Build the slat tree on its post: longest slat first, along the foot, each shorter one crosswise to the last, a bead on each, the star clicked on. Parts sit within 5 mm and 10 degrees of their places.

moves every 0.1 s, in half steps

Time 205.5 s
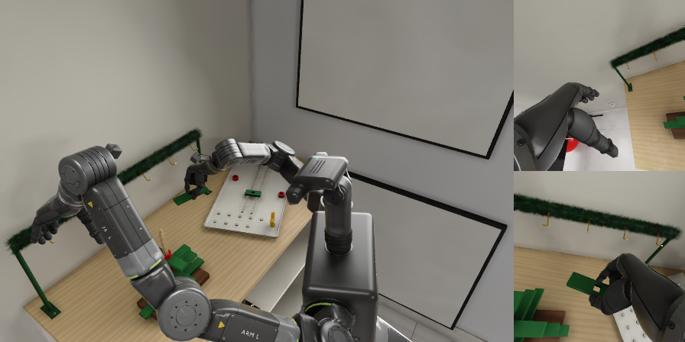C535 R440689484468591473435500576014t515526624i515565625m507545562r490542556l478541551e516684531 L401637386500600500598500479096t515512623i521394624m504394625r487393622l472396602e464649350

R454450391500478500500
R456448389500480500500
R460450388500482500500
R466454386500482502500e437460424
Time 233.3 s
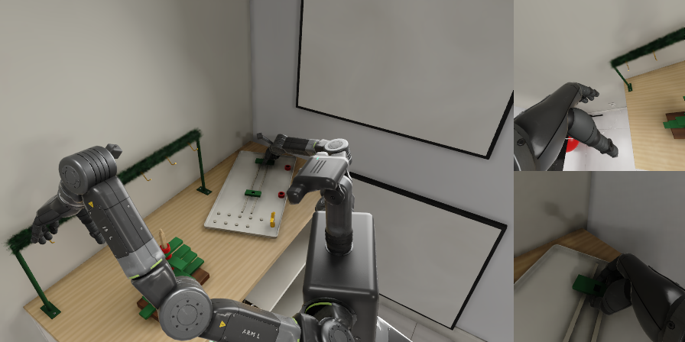C535 R506751625459590510523500597014t516526624i516566625m506543572r490541564l479539558e575689541 L401637387500600500598500479096t515512623i521394624m504394625r487393622l472396602e464649350

Rm500500497r500500497
Rt501521494i502480494m500500497r500500497l501500498
Rm500500497r500500497l501500498
Rt502521494m500500497r500500497l500500498
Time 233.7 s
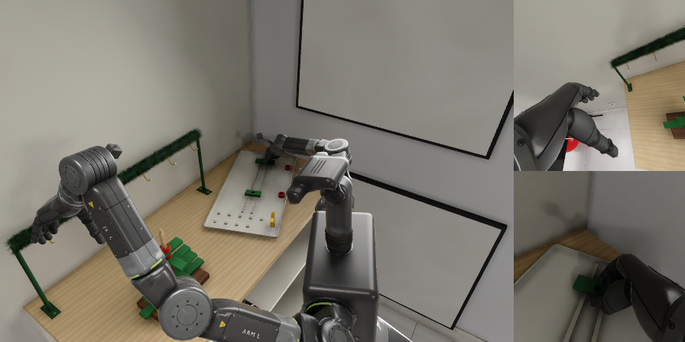C535 R506751625459590510523500597013t515526624i515565625m506543569r490541561l479539555e575689541 L401637387500600500598500479096t515512623i521394624m504394625r487393622l472396602e464649350

Rm500500497r500500497l500500498
R502486498
R502468498m500500497r500501497l500501498
R495446486500494500500
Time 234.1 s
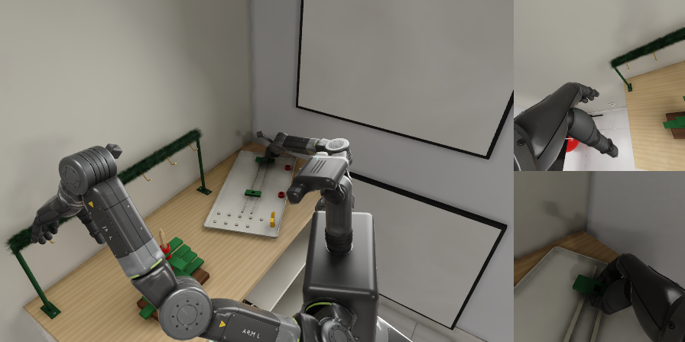C535 R506748625459590510523500597013t515526624i515566625m506543565r490541558l479540553e575688541 L401638387500600500598500479096t515512623i521394624m504394625r487393622l472396602e464649350

R485432462500484500500
R476426435500474500500m500501498r500501499l500501499
R468430415500464500500e545480486
R461438402500458500500
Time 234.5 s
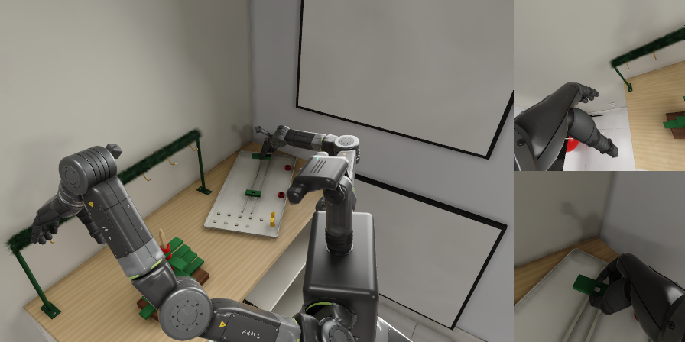C535 R501735613458591502505500600013t515526624i515566625m506544563r490542557l478541551e582684539 L401637386500600500598500479096t515512623i521394624m504394625r487393622l472396602e463649350

R457446398500456500500r499501499l500501499
R457454398498456500500
R457454398498454500500
R457456398498454500500
